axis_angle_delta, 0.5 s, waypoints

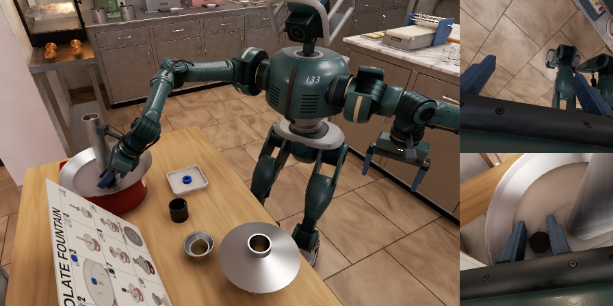R 694 -319 130, 50 -50 -71, -71 -71 0, 30. L 279 359 151, 0 0 -100, 0 -100 0, 110. Base. Camera 1002 349 668, -66 -47 -58, -56 83 -2

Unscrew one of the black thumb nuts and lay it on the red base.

right position: -1.6 1.0 0.2; rotation: -0.02 -0.59 0.81 0.4; gripper: 3.4
left position: 0.0 0.0 0.0
base: 0.0 0.0 0.0
